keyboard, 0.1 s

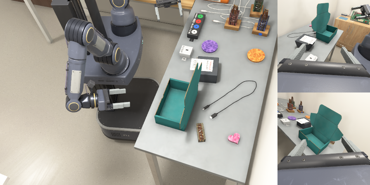R -217 1108 694, 96 23 17, 26 -43 -87, 110. L 8 1127 1192, 11 32 -94, -99 0 -12, 110. Base. Camera 2178, -12 83 54, 99 14 0

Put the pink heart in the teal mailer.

B -8 -29 1.7
